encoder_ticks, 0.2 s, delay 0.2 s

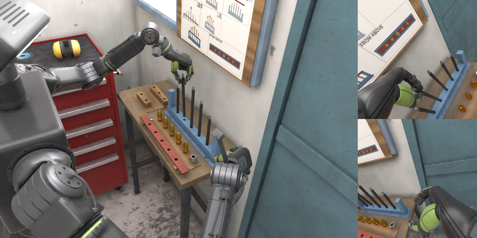R joints 40 54 -44 112 60 -43 70, 522 -130 184, 8 76 -64, 99 -10 1, 46, tips 15 16 124, 24 77 125, 6 77 125, -10 40 66, -21 39 59. L joints 57 39 -28 92 57 -84 2, 588 247 238, 7 -3 -100, -90 43 -8, 4, tips 15 -36 124, 23 -54 126, 6 -56 125, -9 -40 59, -20 -38 54. Torso joints 428. Base. Camera 78 -614 818, 39 69 -61, 87 -49 1
2508,2658,1551,3324,2727,1560,2844,46,15,16,124,24,77,125,6,77,125,-10,40,66,-21,39,59,2693,2490,1729,3090,2700,1089,2070,4,15,-36,124,23,-54,126,6,-56,125,-9,-40,59,-20,-38,54,428,0,0,2048

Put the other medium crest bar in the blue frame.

2508,2658,1551,3325,2727,1560,2844,46,15,16,124,24,77,125,6,77,125,-10,40,66,-21,39,59,2688,2479,1722,3073,2688,1108,2063,0,16,-43,122,23,-51,124,6,-51,123,-10,-40,59,-20,-38,54,428,0,0,2048
